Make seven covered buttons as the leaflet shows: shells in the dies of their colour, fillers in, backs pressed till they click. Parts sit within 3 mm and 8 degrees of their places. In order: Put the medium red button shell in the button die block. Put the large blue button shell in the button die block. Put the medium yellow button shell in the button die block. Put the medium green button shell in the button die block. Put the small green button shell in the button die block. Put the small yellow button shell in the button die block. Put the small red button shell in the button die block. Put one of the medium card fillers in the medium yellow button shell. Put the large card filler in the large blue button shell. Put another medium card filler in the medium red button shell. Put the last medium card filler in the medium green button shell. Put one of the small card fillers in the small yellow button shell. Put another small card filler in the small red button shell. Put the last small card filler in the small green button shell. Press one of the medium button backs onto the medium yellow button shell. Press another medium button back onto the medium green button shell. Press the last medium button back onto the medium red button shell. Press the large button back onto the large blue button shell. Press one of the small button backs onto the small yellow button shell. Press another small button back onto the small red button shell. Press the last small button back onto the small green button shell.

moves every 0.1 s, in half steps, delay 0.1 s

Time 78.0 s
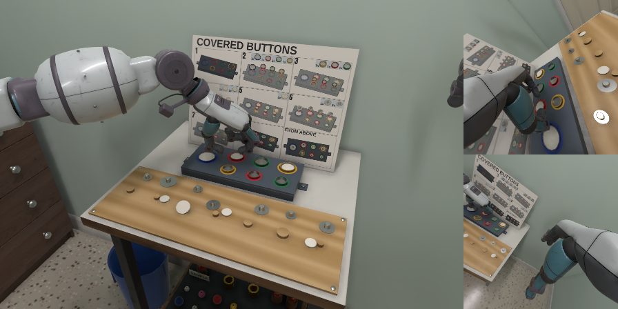C533 R568539331499600500535500594119t521486652i530630654m506630655e573496193 L496608418506598519401504510024t524473633i525413635m509446589e360561372

L443500408512498497500t500499500e404484485
L441500409512498497500t500499500m500500501e408486482
L441502409511498496500e413494480
L441500409511498496500m500500501
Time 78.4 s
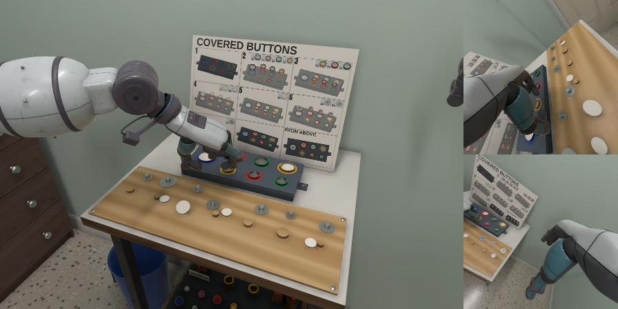C533 R568539331499600500535500594119t521486652i530630654m506630655e573496193 L485608400509595528401507508026t524474633i525410635m509446592e341558369

L444502413512496497500
L451514427512496498500
L462528447510498498500
L479534473508498497500e472516488
